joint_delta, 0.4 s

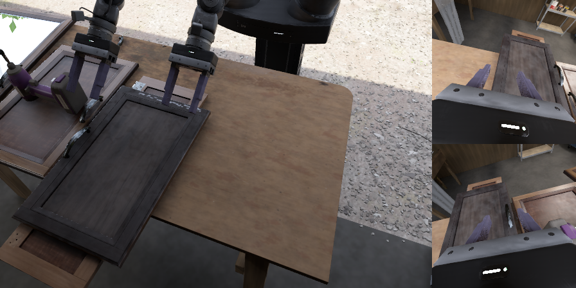R joints -6 34 -21 86 -136 -6 123, 778 -318 170, 82 -1 -58, -2 -100 0, 66. L joints -57 56 -42 84 135 -14 -108, 734 -53 170, 82 -2 -58, -2 -100 0, 66. Torso joints 556. Camera 1249 289 793, -55 -26 -79, -38 92 -4

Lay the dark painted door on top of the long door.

done
